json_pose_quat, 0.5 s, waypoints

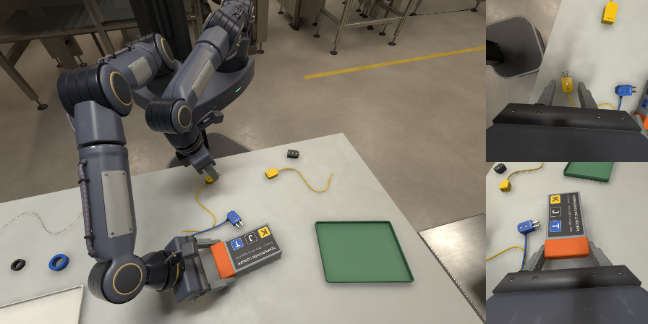R 566 -473 19, 33 64 -70, 89 -47 0, 79. L 381 -312 52, 10 25 -96, 93 -36 0, 44. Camera 705 -552 575, -40 47 -79, 78 63 -2
{"right": {"position": [0.566, -0.473, 0.019], "rotation": [0.202, -0.788, -0.476, -0.334], "gripper": 0.079}, "left": {"position": [0.381, -0.312, 0.052], "rotation": [0.074, -0.817, -0.561, -0.111], "gripper": 0.044}}

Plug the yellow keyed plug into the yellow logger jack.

{"right": {"rotation": [0.203, -0.788, -0.476, -0.334], "gripper": 0.069}, "left": {"position": [0.381, -0.312, 0.017], "rotation": [0.075, -0.817, -0.562, -0.107]}}
